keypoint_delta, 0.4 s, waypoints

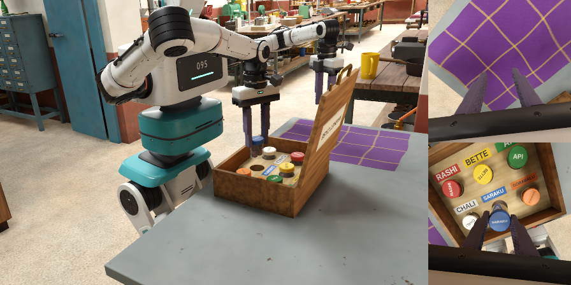R 99 410 986, 0 100 0, -91 0 -42, 43. L 375 395 1272, 0 100 0, 37 0 -93, 52. Base. Camera 538, -2 38 92, 100 6 0

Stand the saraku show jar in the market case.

R500540500496500498504500502 L500500500498500504502500496 B500500500
